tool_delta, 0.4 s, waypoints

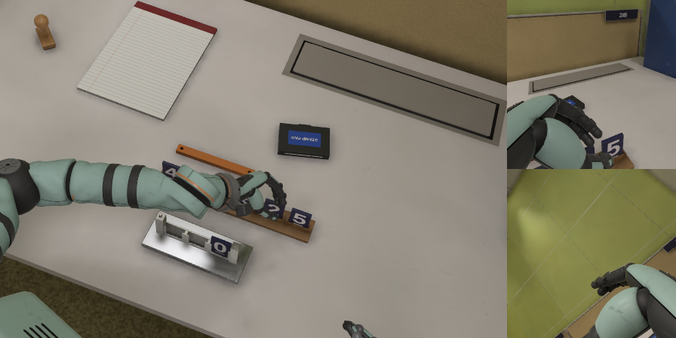R 165 815 237, -82 -16 55, 57 -28 77, 81, tips 13 -10 103, 18 89 104, 3 90 105. L 131 1048 583, 61 76 -23, -38 3 -92, 19, tips 13 -23 104, 18 -55 105, 3 -55 106. Camera 1168, 7 84 53, 100 -8 0

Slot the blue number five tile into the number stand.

R500500500 L526456533500501496501t500500500i500500500m500500500
